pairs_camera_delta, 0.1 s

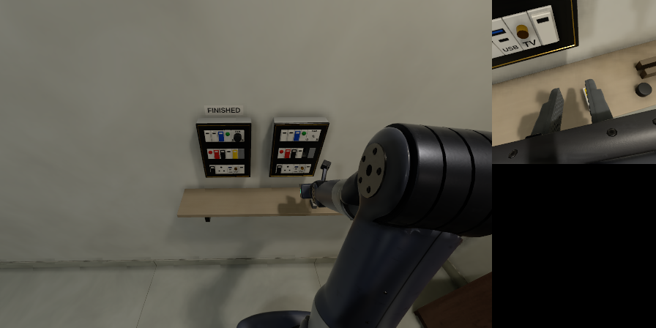R 253 93 735, 15 6 99, 99 -8 -14, 31. Base. Camera 1459, 0 -77 -64

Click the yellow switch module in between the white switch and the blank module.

position x=+7 y=+5 z=+3 rotation rx=-5.7 ry=+0.5 rz=+0.7
